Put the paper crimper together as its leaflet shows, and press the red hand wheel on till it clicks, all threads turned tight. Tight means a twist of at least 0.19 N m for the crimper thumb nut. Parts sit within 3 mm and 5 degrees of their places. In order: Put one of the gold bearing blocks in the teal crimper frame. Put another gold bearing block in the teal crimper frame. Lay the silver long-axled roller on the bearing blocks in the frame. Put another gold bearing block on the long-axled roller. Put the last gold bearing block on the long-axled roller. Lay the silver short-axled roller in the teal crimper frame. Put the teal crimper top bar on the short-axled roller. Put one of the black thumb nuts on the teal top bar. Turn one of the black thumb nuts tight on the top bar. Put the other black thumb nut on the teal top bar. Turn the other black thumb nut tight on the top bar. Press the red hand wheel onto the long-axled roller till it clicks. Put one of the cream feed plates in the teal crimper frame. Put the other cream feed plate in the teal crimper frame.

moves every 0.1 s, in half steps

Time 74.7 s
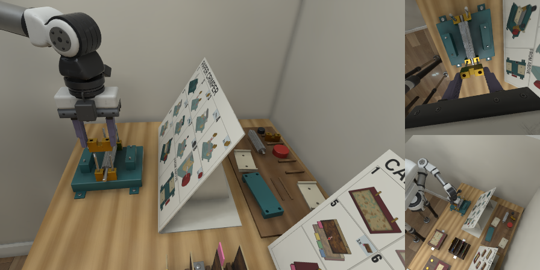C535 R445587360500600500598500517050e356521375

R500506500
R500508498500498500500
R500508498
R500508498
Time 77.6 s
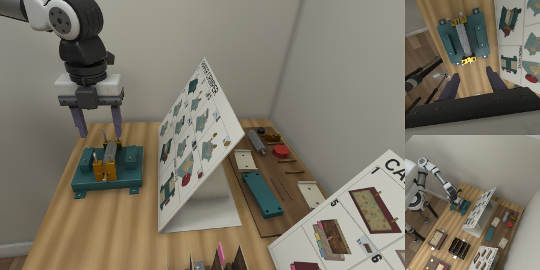C535 R449577360501600502599499512061e359517376

R584404498504536498500
R606424496506546498500
R622440494508552496489
R630450494508556496484
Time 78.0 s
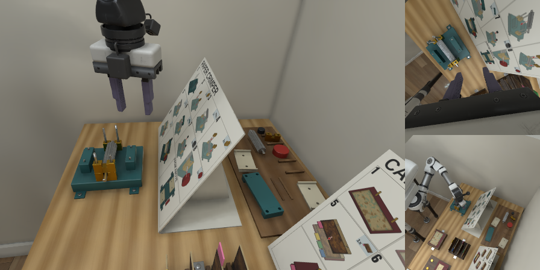C535 R471562359503600505598498479042e380509382

R630456494508556496500
R630456494510556494494
R630456494510556494500
R632458492508556494496
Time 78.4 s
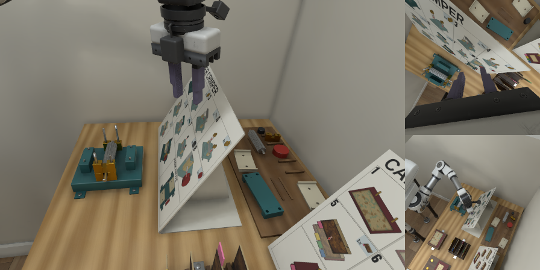C535 R498552357509599509582498443032e406505385

R634462492508556494500
R634468492508556494497
R636478493508556492500
R638490493506556490500
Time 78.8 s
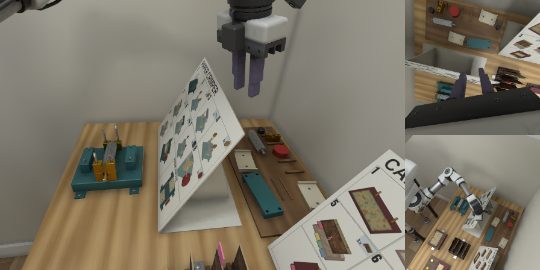C535 R525546355516598509553499415029e429505381

R640504493504558490500
R640514493504558490500
R638522491504556490500
R636526491502554488500
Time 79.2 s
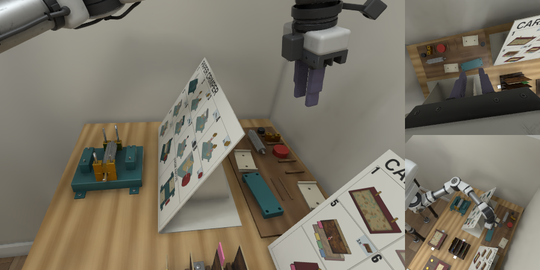C535 R553548353524597503516499401029e451511373

R632526490502554488500
R624526492502550490500
R598520494502540492500
R566514495502528494500
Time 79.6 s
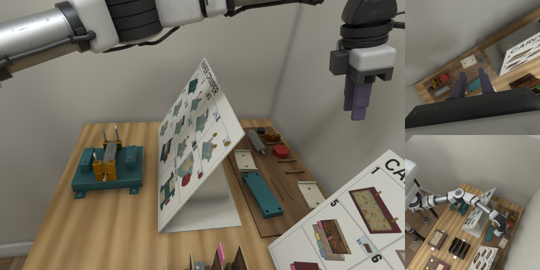C535 R576552351529596494483499401029e470517360

R534508501
hold
R502502504502500498500
hold
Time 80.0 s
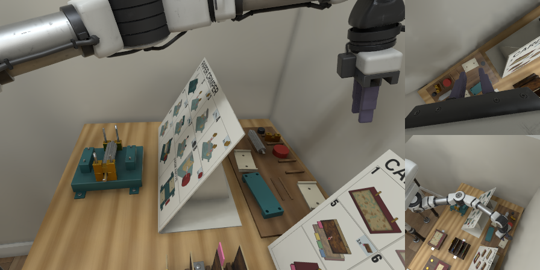C535 R579553351530595494480500402029e473518356

hold
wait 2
B500502501
B501507502
B502514505
